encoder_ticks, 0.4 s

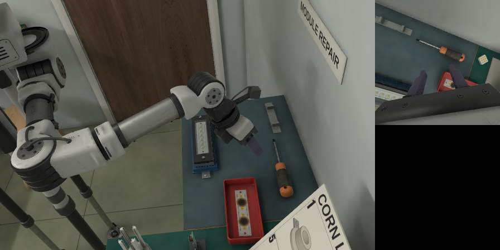R joints 102 91 -87 104 -97 71 -6, 647 -406 117, 38 -13 -92, 13 -97 19, 55. Torso joints 671. Camera 358 -880 759, 20 69 -70, 89 -43 -16
3203,3088,1061,3233,948,2856,1981,55,671

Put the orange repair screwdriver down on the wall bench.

3307,3059,1102,3478,747,2852,2515,55,673
